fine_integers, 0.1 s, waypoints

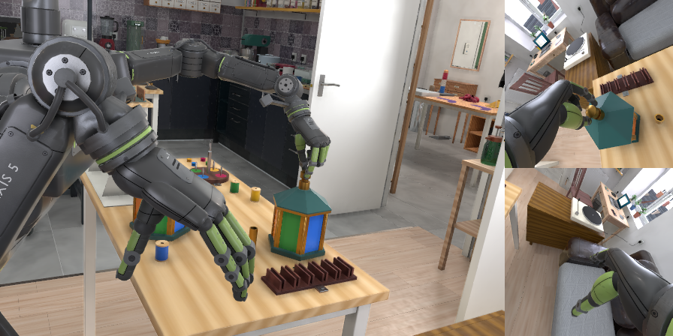R 331 -458 1102, 0 0 -100, 100 0 0, 96, tips 15 -12 123, 21 106 124, 4 106 125, -13 107 122, -28 104 102. L 578 252 1014, 0 -1 -100, -66 75 -1, 4, tips 0 -35 124, 29 -61 126, 7 -45 70, -10 -42 62, -22 -41 56. Base. Camera 360 -902 1356, 7 96 -29, 99 -4 10
33101,-45753,110223,-22195,-22211,40,9600,1494,-1204,12306,2111,10565,12424,395,10633,12532,-1254,10668,12163,-2814,10436,10223,57815,25245,101385,11083,-29343,133,367,39,-3454,12437,2926,-6145,12584,656,-4496,7007,-969,-4187,6249,-2154,-4084,5629,0,0,0

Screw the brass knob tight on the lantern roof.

33159,-45697,110222,-22206,-22205,-7,9600,1492,-1200,12307,2113,10562,12425,393,10631,12533,-1256,10666,12164,-2815,10434,10224,57870,25294,101296,11216,-29288,69,592,-313,-3206,12439,3169,-6341,12477,654,-4495,6972,-972,-4187,6266,-2113,-4088,5581,0,18,3
